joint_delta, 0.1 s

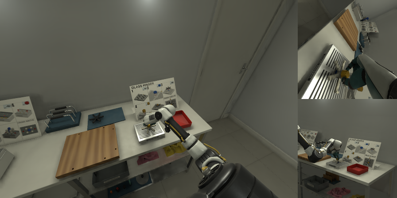R joints 9 37 99 57 -67 -67, 501 -371 80, 38 -21 -90, 46 89 -1, 10, tips 15 30 125, 15 66 125, 7 45 63, -10 42 56, -22 42 51. Torso joints 447. Base. Head -36 36. Camera 61 -57 705, 66 -47 -59, -58 -81 0

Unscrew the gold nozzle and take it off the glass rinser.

R574529383693389189490t502521493i502481494m500500500r499499501l501499501 B500500500 E501500
